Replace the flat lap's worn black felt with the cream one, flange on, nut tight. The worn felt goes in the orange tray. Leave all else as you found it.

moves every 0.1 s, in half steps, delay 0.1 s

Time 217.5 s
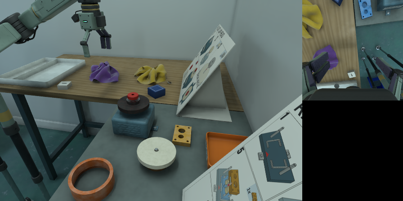C530 R443546432500600500466500406120e363524444

hold
B503497502
B512490509
B523481517
B533473524
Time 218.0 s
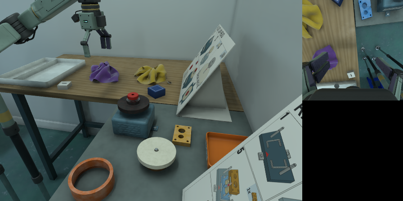C530 R445546430500600500469500405120e364524440

B539468528
B542466530
B541467530
B535472526
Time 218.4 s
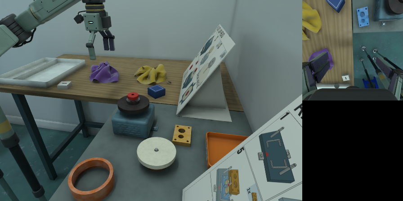C530 R452546422500600500477500403120e370524426

B526479519
B515488511
hold
hold
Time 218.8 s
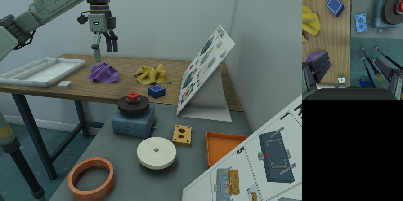C530 R455546419500600500481500402120e373524419

hold
hold
hold
hold
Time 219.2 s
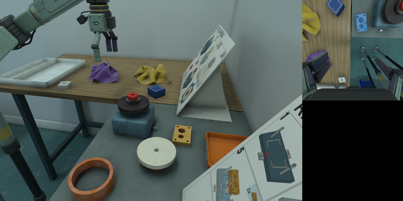C530 R454546419500600500481500402120e373524420

R509500484500532500460e493464492
R521498466500564500460e491426483
R527498455500586500460e497412478
R530498450500596500460e509430482
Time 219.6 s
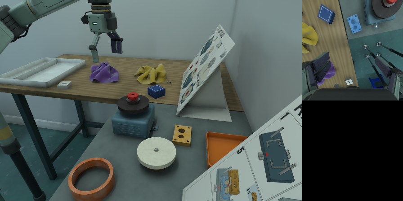C530 R458546413499600500444500417110e372512417

R532498449500598500460e522466494
R532498449498602499460e537502508
R532498449498600499460e537504508
R532500449498600499462e538496503
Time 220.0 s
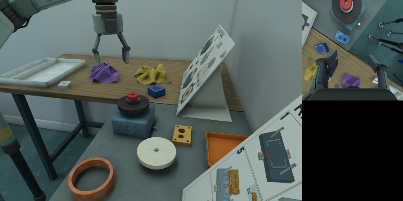C530 R465546402500600500403500478074e379508417

R532500449500600500500e545506507
R533498447500602500500e546502505
R532500449500600500500e543492500
R530500450498598499500e548508504
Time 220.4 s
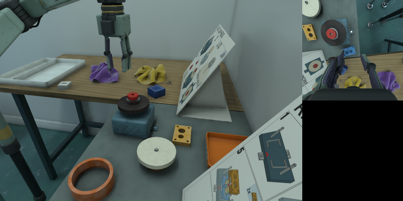C530 R472546391499600500413499550046e389508417

R532502449498600499500e549506502
R533506450500602500500e550498498
R532508449500602500500e554508498
R532510449498600499500e559526502
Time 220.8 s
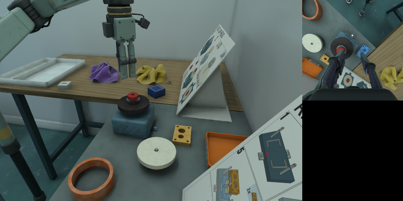C530 R478547380499600500470499595046e400509417

R527510455498588499500e554530501
R520508467500568500500e543522500
R512504481500540500500
R505502494
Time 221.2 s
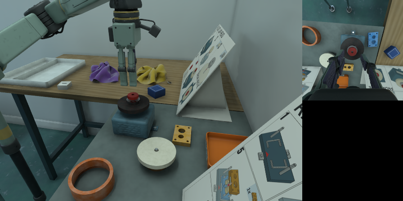C530 R483548373500600500520500598046e409514417

hold
hold
R499520502500498500500
R499540502500496500500
